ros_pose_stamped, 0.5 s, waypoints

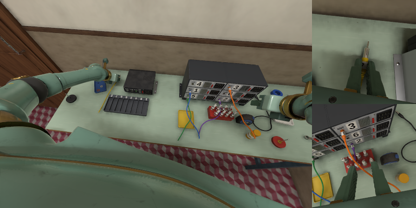R 461 -275 1044, 57 7 -82, 12 -99 0, 27. L 557 468 821, 58 1 -81, 4 -100 2, 10. Base. Camera 108 23 1431, 49 17 -86, 33 -94 0
right_pose: {position: {x: 0.4608, y: -0.2750, z: 1.0436}, orientation: {x: -0.952, y: -0.056, z: -0.300, w: 0.020}}
right_gripper: {position: 0.0265}
left_pose: {position: {x: 0.5571, y: 0.4676, z: 0.8210}, orientation: {x: 0.952, y: 0.021, z: 0.305, w: 0.002}}
left_gripper: {position: 0.0101}
base: {forward: 0.0000, left: 0.0000, turn_left: 0.000}

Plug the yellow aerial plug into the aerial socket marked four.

right_pose: {position: {x: 0.4605, y: -0.2750, z: 1.0439}, orientation: {x: -0.952, y: -0.056, z: -0.300, w: 0.020}}
left_pose: {position: {x: 0.5459, y: 0.4466, z: 0.9739}, orientation: {x: 0.953, y: 0.011, z: 0.304, w: 0.005}}
left_gripper: {position: 0.0003}
base: {forward: 0.0002, left: 0.0000, turn_left: 0.000}
